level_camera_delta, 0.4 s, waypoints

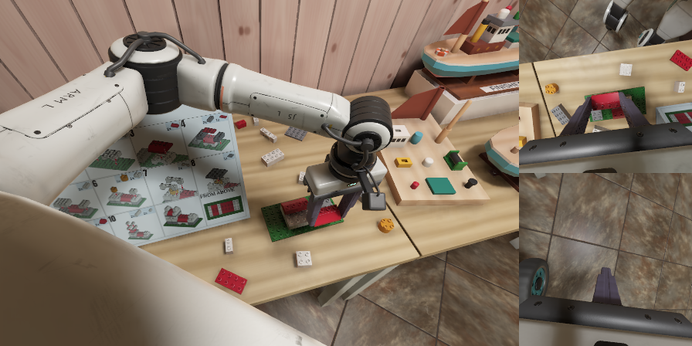R 385 972 -252, 32 94 6, 85 -26 -45, 0. L 148 480 257, 1 100 1, -97 1 -26, 63. Base. Head 25 52. Camera 1305, 0 79 62, 100 0 0

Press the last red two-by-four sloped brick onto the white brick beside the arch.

R500500500 L452509521499498501490 B500500500
